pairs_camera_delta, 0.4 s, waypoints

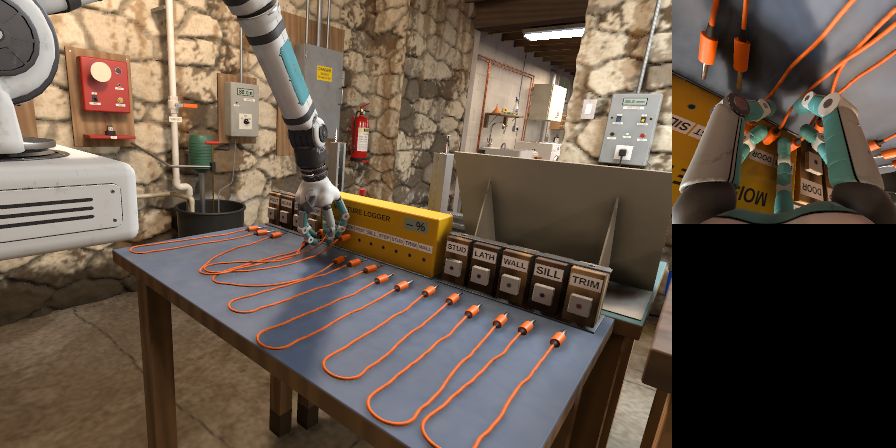R -30 26 989, 13 89 44, -45 -34 83, 44, tips 0 -29 147, 30 -10 146, 18 23 147, -18 25 147, -29 -9 147. Base. Camera 1074, 6 -97 -24

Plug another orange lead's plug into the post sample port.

position x=-26 y=-30 z=-16 grip=+1 thumb thumb_x=+0 thumb_y=+0 thumb_z=+0 index index_x=-1 index_y=+0 index_z=+0 middle middle_x=+1 middle_y=+1 middle_z=+0 ring ring_x=-1 ring_y=-1 ring_z=+0 little little_x=+0 little_y=+0 little_z=+0 | base forward=-1 left=+0 turn_left=+0.0
